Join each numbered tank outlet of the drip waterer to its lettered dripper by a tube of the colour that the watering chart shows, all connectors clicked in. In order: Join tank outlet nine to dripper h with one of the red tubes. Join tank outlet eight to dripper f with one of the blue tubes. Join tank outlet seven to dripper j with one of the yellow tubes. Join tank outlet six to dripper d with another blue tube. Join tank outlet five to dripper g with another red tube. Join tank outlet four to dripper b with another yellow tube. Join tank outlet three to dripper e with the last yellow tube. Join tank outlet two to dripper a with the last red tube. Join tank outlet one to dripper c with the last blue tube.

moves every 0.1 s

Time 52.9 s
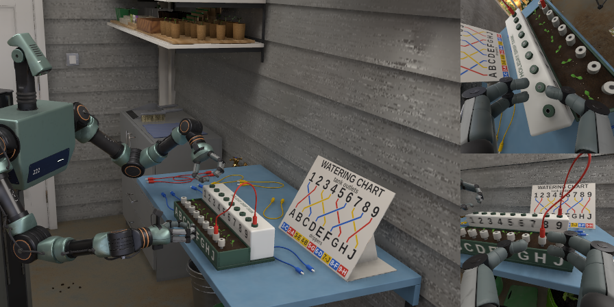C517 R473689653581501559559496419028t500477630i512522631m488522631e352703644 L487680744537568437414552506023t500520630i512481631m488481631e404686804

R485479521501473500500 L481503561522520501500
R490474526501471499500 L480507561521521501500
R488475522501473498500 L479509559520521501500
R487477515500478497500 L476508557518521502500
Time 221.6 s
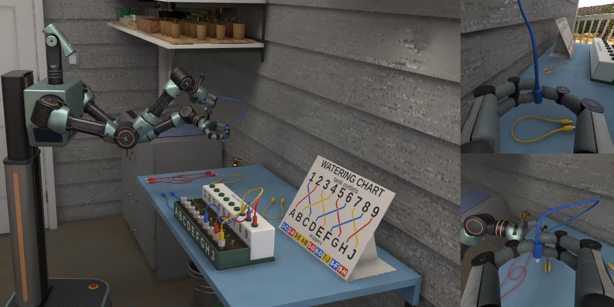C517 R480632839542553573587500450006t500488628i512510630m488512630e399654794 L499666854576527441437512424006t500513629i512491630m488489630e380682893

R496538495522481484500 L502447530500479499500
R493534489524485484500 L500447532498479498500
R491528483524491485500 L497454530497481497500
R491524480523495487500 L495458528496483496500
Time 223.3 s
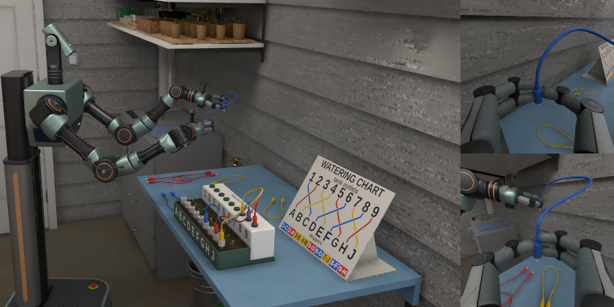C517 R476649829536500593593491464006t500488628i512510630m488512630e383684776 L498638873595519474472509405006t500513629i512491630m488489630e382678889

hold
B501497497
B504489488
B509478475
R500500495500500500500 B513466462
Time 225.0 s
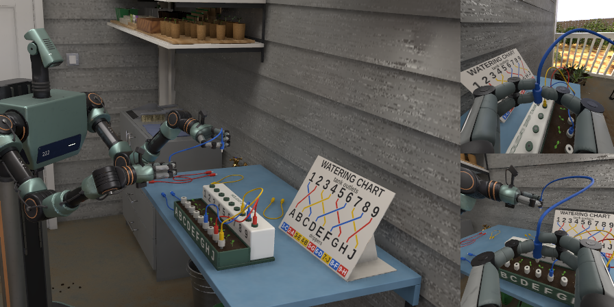C517 R456649678577500564564491424006t500488628i512510630m488512630e350684678 L498638706570519431429510430006t500513629i512491630m488489630e404679778

hold
hold
hold
hold
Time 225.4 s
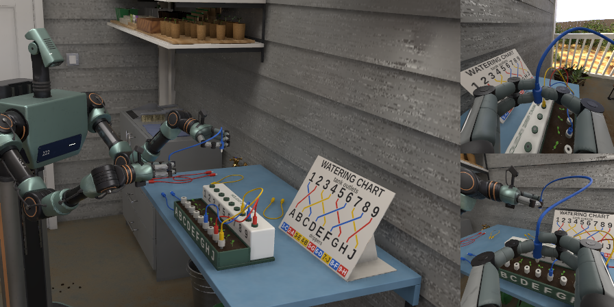C517 R456648680577500564564490424006t500488628i512509630m488512630e350684678 L498638708570519431429509430006t500513629i512491630m488489630e404678778

hold
hold
hold
hold
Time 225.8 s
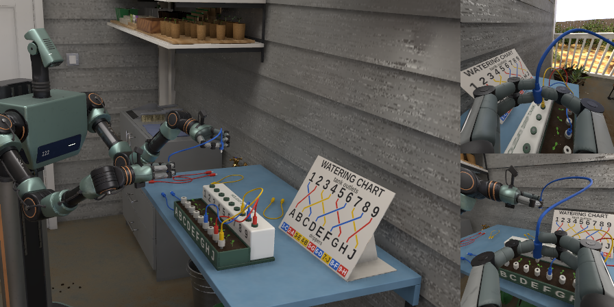C517 R456649679577500564564490424006t500488628i512510630m488512630e350684678 L498638707570519431429509431006t500513629i512491630m488489630e404678777

hold
hold
R499500500 L499501500
R501506500 L501510500
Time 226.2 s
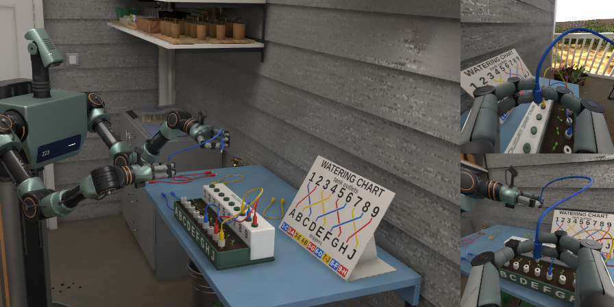C517 R456649679577500564564490424006t500488628i512510630m488512630e350684678 L498638707570519431429509431006t500513629i512491630m488489630e404678777

R503513498 L502522499
R506523497 L504538498500501499500
R507530495 L505549497
R507539495 L505560498
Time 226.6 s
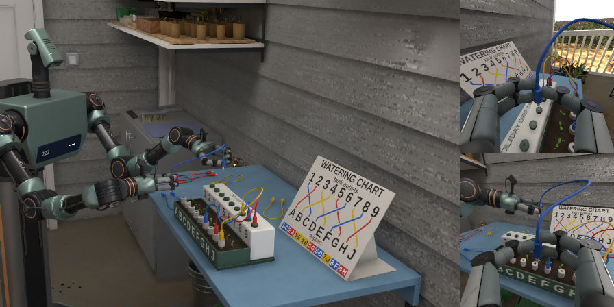C517 R459660677577500564564490424006t500488628i512510630m488512630e349685679 L500655705569519430428510431006t500513629i512491630m488489630e401684780

R507542495 L505559497499499499500
R505542497 L512549489
R503538498 L520534480
R501531498 L523518477
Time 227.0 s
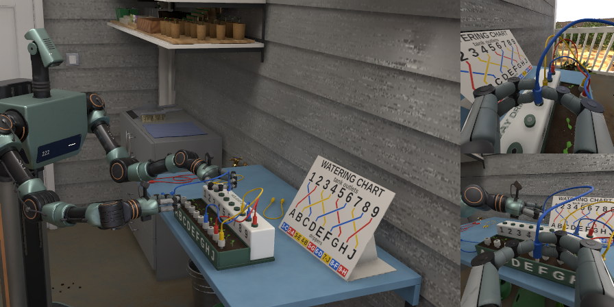C517 R461676675577500564564490424006t500488628i512510630m488512630e349686680 L506674699570518431429510431006t500513629i512491630m488489630e400687782

R501525499 L520513480
R500518500 L515507486
R499513501 L510503492
R498507501 L505501497
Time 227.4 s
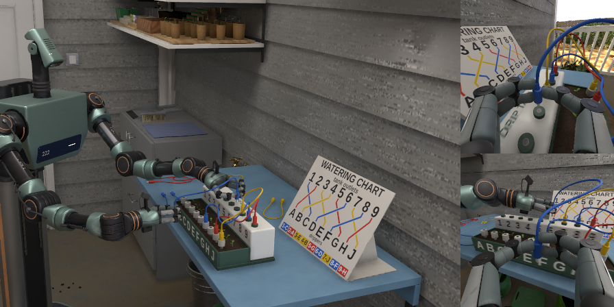C517 R461684674577500564564490424006t500488628i512509630m488512630e349686680 L512678693570518431429510431006t500513629i512491630m488489630e406679780

hold
hold
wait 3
R499498500
hold
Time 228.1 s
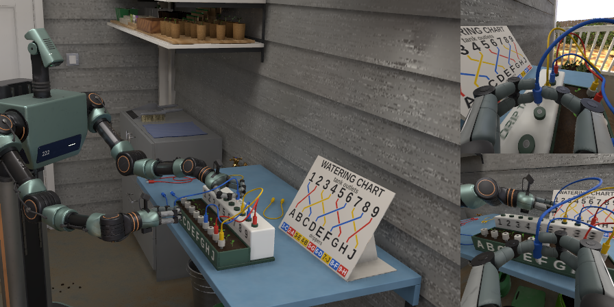C517 R461685674577500564564490424006t500488628i512510630m488512630e349686680 L512678693570518431429510431006t500513629i512491630m488489630e406678779

hold
hold
L498501500
L498505500
L498507500
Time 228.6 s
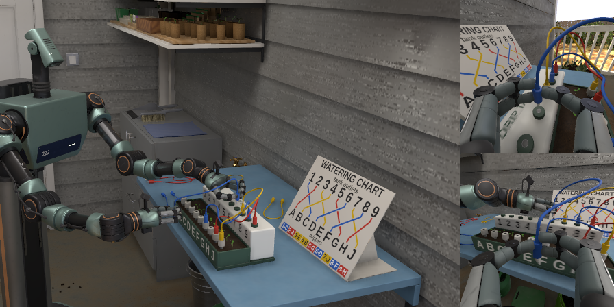C517 R461684674577500564564490424006t500488628i512510630m488512630e349686680 L512679693570518431429510431006t500513629i512491630m488489630e406678779

L498507501
L498507501
L499507502
L499506502
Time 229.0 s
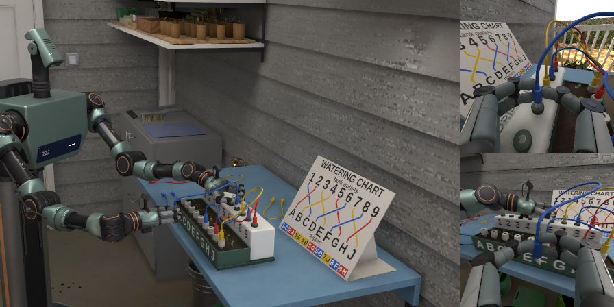C517 R461684674577500564564490424006t500488628i512510630m488512630e349686680 L512682693570518431429510431006t500513629i512491630m488489630e406679780

L499507501500500501500
L499508501
L499510501501500502500
L499512501
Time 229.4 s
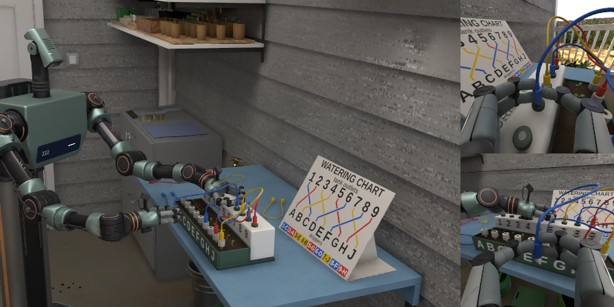C517 R461684674577500564564490424006t500488628i512510630m488512630e349686680 L512684693570518431429510430006t500513628i512491630m488489630e406679780

L499513500
L499514501502500502500
L499515501503500503500
L499515500500500501500
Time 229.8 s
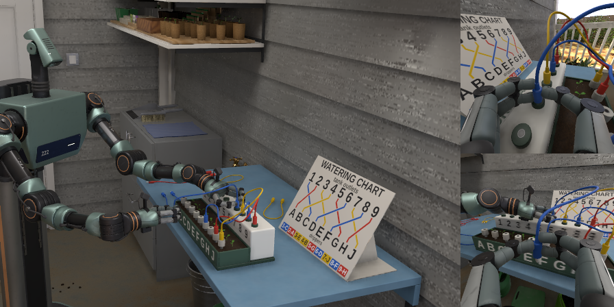C517 R461684674577500564564490424006t500488628i512510630m488512630e349686680 L512686693570520431429510430006t500513628i512491630m488489630e407678780

L498511501498500498500
L498507501
L498504501501501501500
L498503501
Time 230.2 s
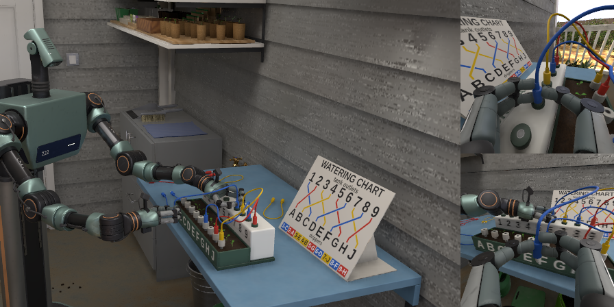C517 R461684674577500564564490424006t500488628i512510630m488512630e349686680 L512685693570517431429510430006t500513628i512491630m488489630e406679780

L499503501501500501500
hold
hold
L499501501
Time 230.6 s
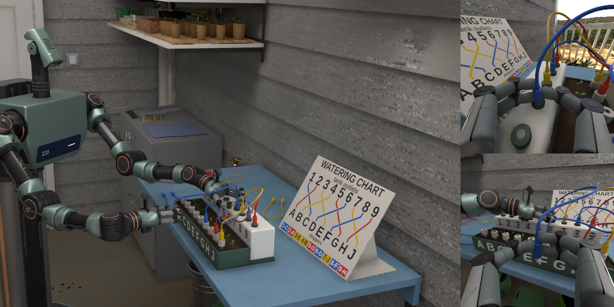C517 R461684674577500564564490424006t500488628i512510630m488512630e349686680 L512685693570518431429510430006t500513628i512491630m488489630e406679780

L498499501t500492495i500506496m500507496
L496498503t500501499i500497499m500498499
R499499503 L492498507t500507501i500491500m500492500
R496498512501500499500 L487497512t500507502i500490500m500492500
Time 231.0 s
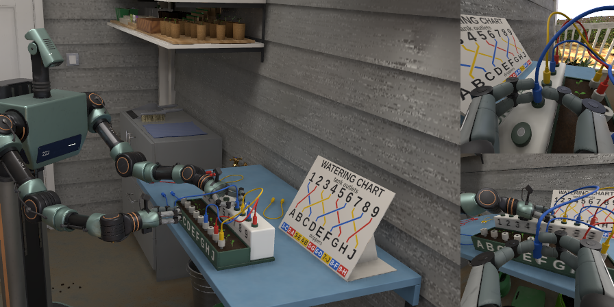C517 R462685674577500564564490424006t500488628i512510630m488512630e349686680 L511686694570519431429510430012t500515628i512487630m488486630e405681780

R494498524502499499500 L482494517t500506501i500492501
R496498539 L480493523t500502500i500497500
R501497550502500500500 L478495531i500499500m500499500
R515498550502502502500 L478497539
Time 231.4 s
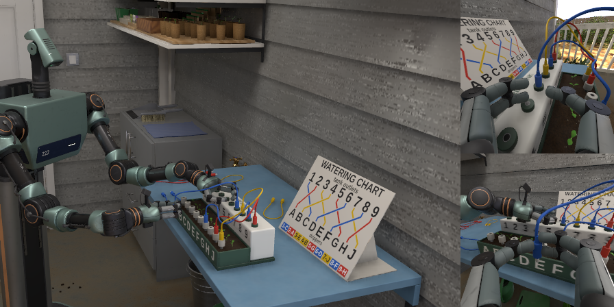C517 R461684688577498564564492424006t500488628i512510630m488512630e347693689 L504684703570519431429510430023t500521629i512481630m488480630e397691785

R527500545 L476497545
R531502536500501502500 L475496549
R528504529500500501500 L473497552
R521504522 L472496553
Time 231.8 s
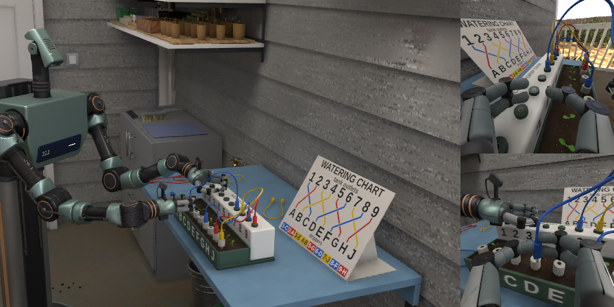C517 R473685703578499563563495423006t500488628i512509630m488512630e355691699 L494683723570519431429510430023t500520629i512480630m488480630e387703797

R513502517 L475496548
R506501509499500501500 L480497538
L485498528
L492498515
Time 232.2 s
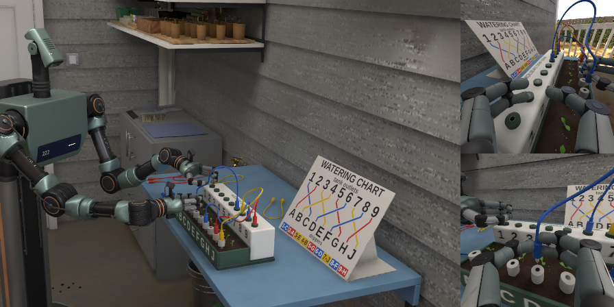C517 R477686708577500563563495423006t500488628i512509630m488512630e358688701 L486682739570519431429510430023t500520629i512480630m488480630e382708812

hold
L499499500
hold
hold
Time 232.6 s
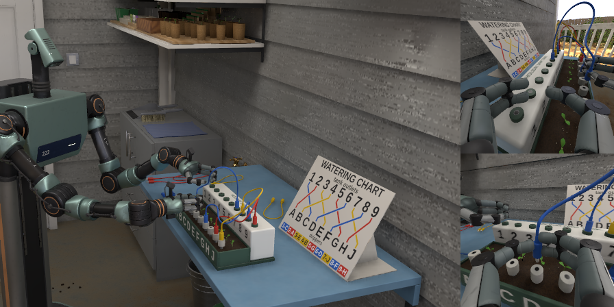C517 R477686708577500563563495423006t500488628i512509630m488512630e358688701 L485682741570519431429510430023t500520629i512480630m488480630e382709814

hold
R498501500500500499500
R498504500
R498507500
R498507500
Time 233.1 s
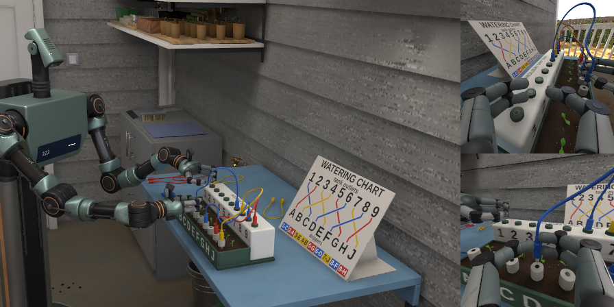C517 R477688708577500563563494423006t500488628i512509630m488512630e358689701 L485682741570519431429510430023t500520629i512480630m488480630e382709814

R499507501
R499506501
R499506501
R499507500
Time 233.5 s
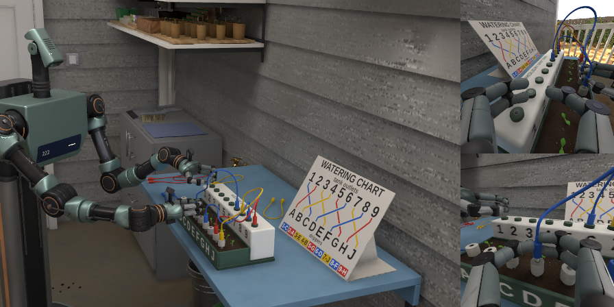C517 R477691708577499563563494423006t500488628i512509630m488512630e358688701 L485682741570519431429510430023t500520629i512480630m488480630e382709814

R499509500500500501500
R499510500
R499511500500500502500
R499513500
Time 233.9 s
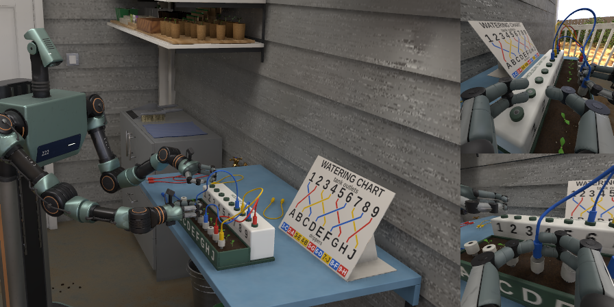C517 R477693708577500563563494423006t500488628i512510630m488512630e358688700 L485682741570519431429510430023t500520629i512480630m488480630e382709814

R499514500499500503500
R499515500498500503500
R499512500500500500500
R498511500503500498500
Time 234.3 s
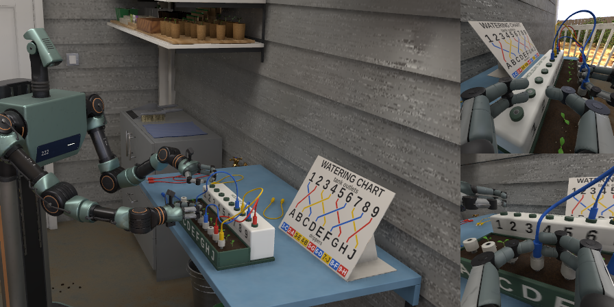C517 R477694708577501564564494423006t500488628i512510630m488512630e358687700 L485682741570519431429510430023t500520629i512480630m488480630e382709814

R498508499502500499500
R498504500500500501500
R498503500
hold
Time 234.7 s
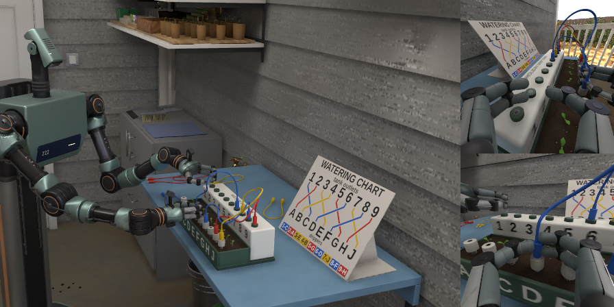C517 R477694708577499564563494423006t500488628i512509630m488512630e358688700 L485682741570519431429510430023t500520629i512480630m488480630e382709814

hold
R499501500 L502497502505502498500
R498499500t500507495i500495496m500494496 L505495504510504496500
R494498497t500498499i500505499m500503499 L509490507516506493500
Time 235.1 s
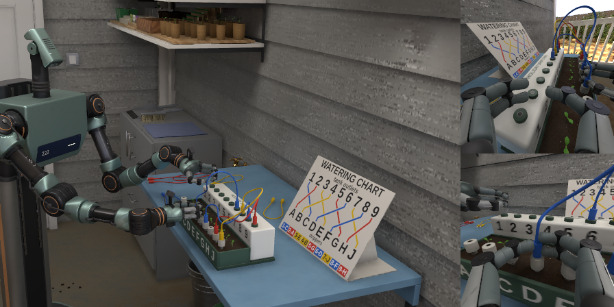C517 R477694708577500564564495423006t500488629i512510630m488512630e358688700 L486681741569521431428516433023t500520629i512480630m488480630e385708815

R489497492t500490502i500511500m500509500 L511487510521508491500
R483496486t500489502i500512501m500510500 L512484515526510488500
R478494483t500492501m500507501 L512484518528510488500
R473490478i500504501 L515488522529510489500
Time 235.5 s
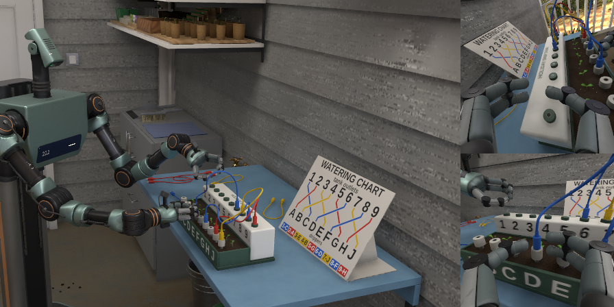C517 R471692703577500563563495423027t500477630i512521630m488521630e353692699 L492676747565534432425547453023t500520629i512480630m488480630e397702819

R468485475 L518493524529511491500
R466476475500498499500 L520500528529511494500
R469466481501496499500 L520505530530511496500
R481453496501492498500 L522511534531512498500
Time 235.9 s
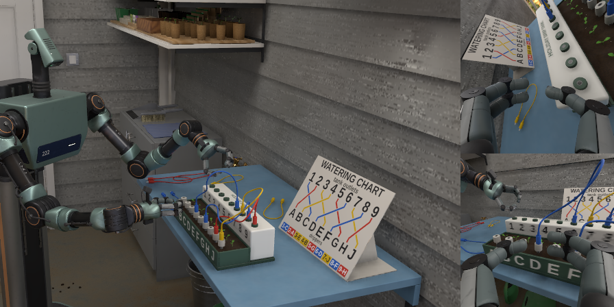C517 R458683693576499565565494424028t500477630i512522631m488522630e344697692 L500676758559555440427568490023t500520629i512480630m488480630e410693824

R495446512502488498500 L521515536529513500500
R502440518502484500500 L520520540528515503500
R501440517501482503500 L517522542528516505500
R500442515501483503500 L512522545527517506500
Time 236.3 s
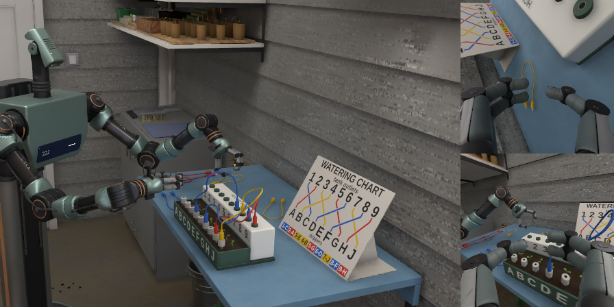C517 R457660699561498579579497439028t500477630i512522631m488522630e354686688 L509685774546577456428561532023t500520629i512480630m488480630e420683826

R500448513501485503500 L507522547525519507500
R499458511500489502500 L502522551524520509500
R499470508499493501500 L499522553523521509500
R498485505500497501500 L495522554521522510500
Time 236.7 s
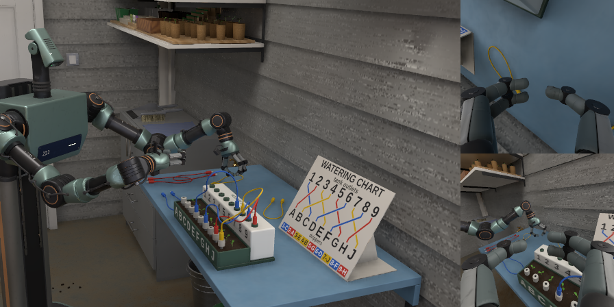C517 R457643704547500588588499453028t500477630i512522631m488522630e364674686 L511695795527593475437537569023t500520629i512480630m488480630e425675828

L492522554520523510500
R498499500 L489520551517522511500
L487518548515520511500
L487513538511516510500
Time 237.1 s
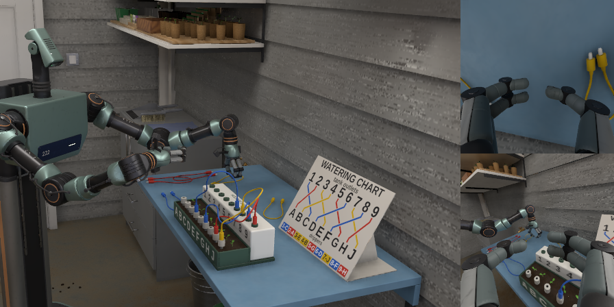C517 R457642704547500588588500453028t500477630i512522631m488522630e364673686 L507704817507600493459509591023t500520629i512480630m488480630e427670832

L489507526507512507500
L493503513504507504500
L497500505
hold
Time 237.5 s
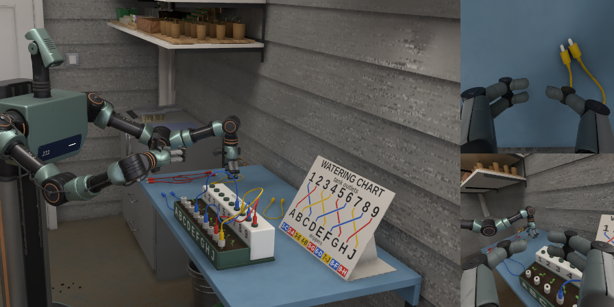C517 R457642705547500588588500453028t500477630i512522631m488522630e364673686 L505707824500600500470500595023t500520629i512480630m488480630e428669833

hold
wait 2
R498499499 L498499498
hold
R497499499
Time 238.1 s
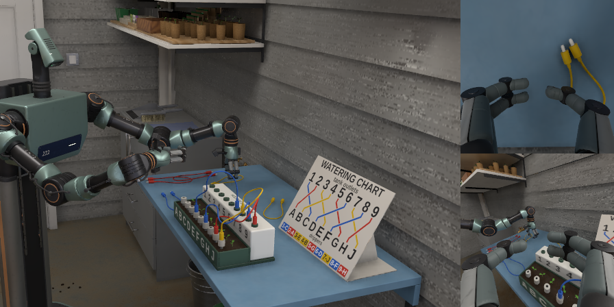C517 R457642704547500588588500453028t500477630i512522631m488522630e364673686 L505707824500600500469500595023t500520629i512480630m488480630e428669833

hold
hold
hold
B498502505
B491507519
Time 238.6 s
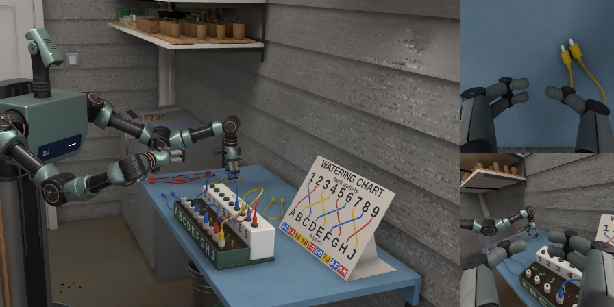C517 R457642705546500589589500454028t500477630i512522631m488522630e364673686 L504707824500600500469500595023t500520629i512480630m488480630e427669834

L498498501 B483514537
B477519550
B476521553
B480517544
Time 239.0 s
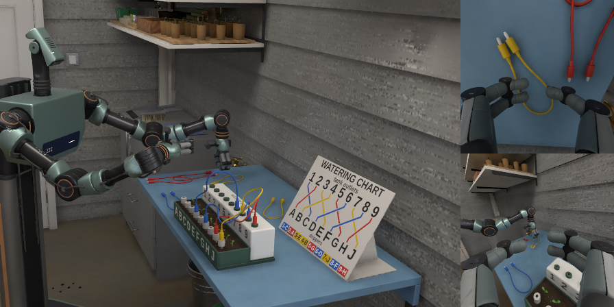C517 R461642734535500594594500465028t500477630i512522631m488522630e371673703 L492707858500600500457500590023t500520629i512480630m488480630e415669858

R500500498 B489509525
hold
hold
hold
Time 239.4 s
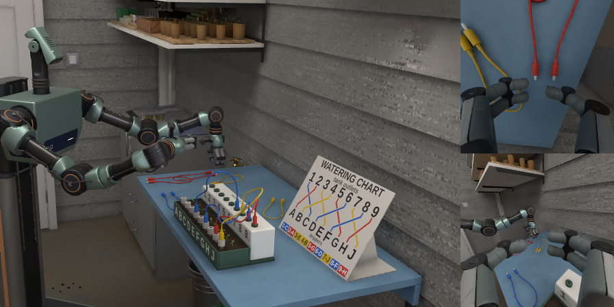C517 R462642742531500595595500469028t500477630i512522631m488522630e373672709 L488706868500600500453500588023t500520629i512480630m488480630e410669865

hold
hold
hold
hold
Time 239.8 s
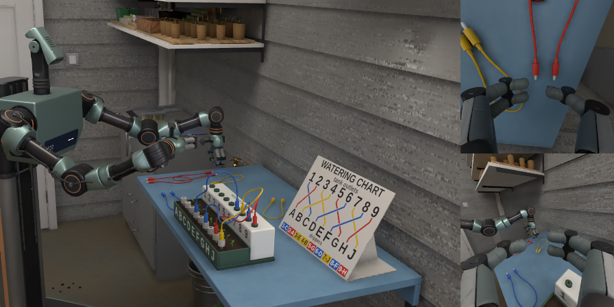C517 R462642744531500595595500469028t500477630i512522631m488522630e373673709 L487707869500600500453500588023t500520629i512480630m488480630e410669865

hold
hold
hold
hold
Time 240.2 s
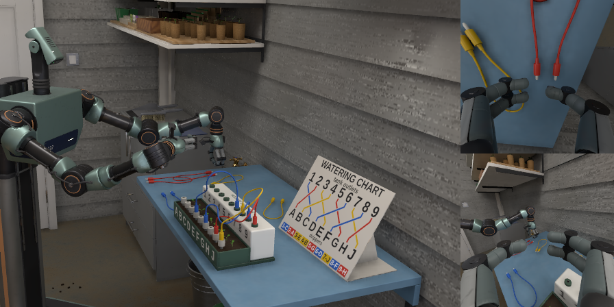C517 R462642743531500595595500469028t500477630i512522631m488522630e373673709 L488707869500600500453500588023t500520629i512480630m488480630e410669865

hold
hold
hold
hold
L493506496500502500500
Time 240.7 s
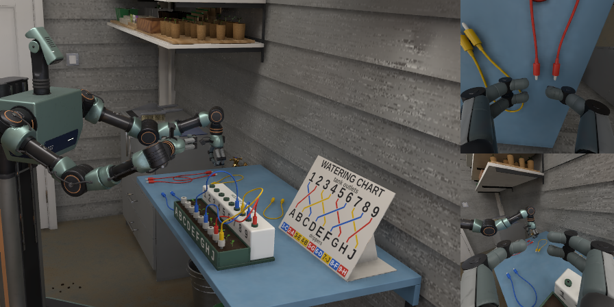C517 R462642743531500595595500469028t500477630i512522631m488522630e373673709 L488707869500600500453500589023t500520629i512480630m488480630e410669865

L488514492500503500500
L486519491500504500500
L489518492500503500500
L493515494500502500500
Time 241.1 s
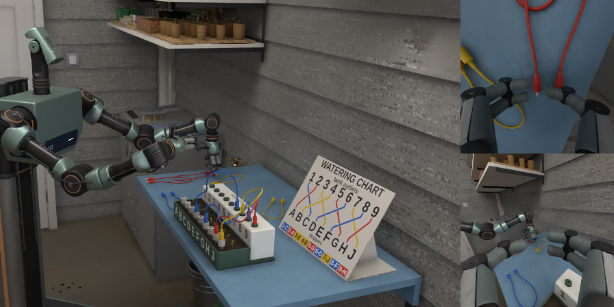C517 R462642743531500595595500469028t500477630i512522631m488522630e373673709 L483715866500600500458500591023t500520629i512480630m488480630e406676866

L497511495
L500507495500501500500
L501505494
L502503493
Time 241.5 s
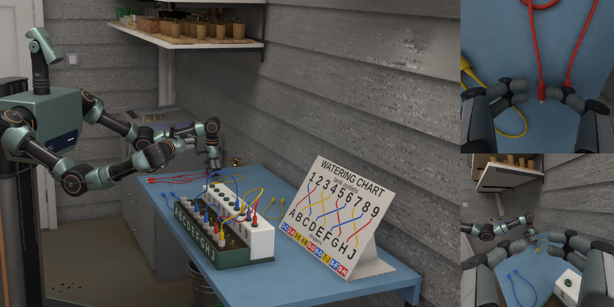C517 R462642743531500595595500469028t500477630i512522631m488522630e373673709 L484718864500600500459500591023t500520629i512480630m488480630e405677865

L502503493
L501504494
L500505496
L499504499
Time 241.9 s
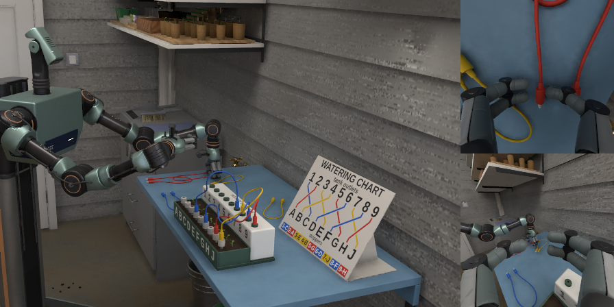C517 R462642743531500595595500469028t500477630i512522631m488522630e373673709 L484720862500600500459500591023t500520629i512480630m488480630e406677863

hold
hold
Lt500495500i500505500m500505500
hold
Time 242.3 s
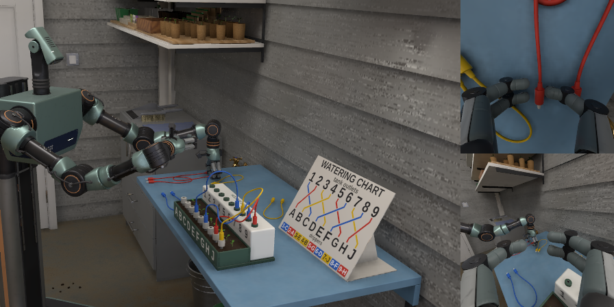C517 R462642743531500595595500469028t500477630i512522631m488522630e373673709 L484720862500600500459500591018t500518629i512482630m488483630e406677863

hold
Lt500497500i500504500m500504500
Li500504501m500504501
Lt500497501i500504501m500504501
